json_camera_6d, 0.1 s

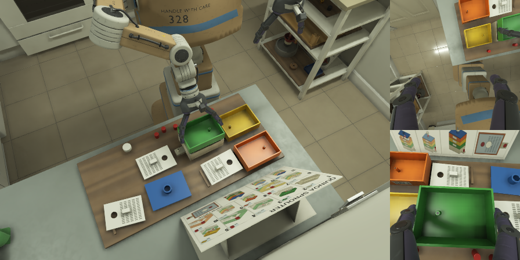R 23 5 1010, 25 82 51, -89 41 -21, 126, tips 0 -76 145, 0 77 145. L 264 -300 895, 1 49 87, -96 24 -13, 126, tips 0 75 146, 0 -74 147. Base. Camera 988, -1 -49 -87
{"right": {"position": [0.023, 0.005, 1.010], "rotation": [0.380, 0.397, -0.835, -0.889, 0.405, -0.212], "gripper": 0.126, "thumb": [0.000, -0.076, 0.145], "index": [0.000, 0.077, 0.145]}, "left": {"position": [0.264, -0.300, 0.895], "rotation": [0.274, 0.838, -0.472, -0.962, 0.243, -0.127], "gripper": 0.126, "thumb": [0.000, 0.075, 0.146], "index": [0.000, -0.074, 0.147]}, "base": [0.000, 0.000, 0.000]}

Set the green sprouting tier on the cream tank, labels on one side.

{"right": {"position": [0.024, 0.009, 1.016], "rotation": [0.386, 0.396, -0.833, -0.887, 0.408, -0.217], "gripper": 0.122, "thumb": [0.000, -0.054, 0.151], "index": [0.000, 0.043, 0.153]}, "left": {"position": [0.264, -0.300, 0.895], "rotation": [0.274, 0.838, -0.472, -0.962, 0.243, -0.126], "gripper": 0.126, "thumb": [0.000, 0.075, 0.146], "index": [0.000, -0.074, 0.147]}, "base": [0.000, 0.000, 0.000]}
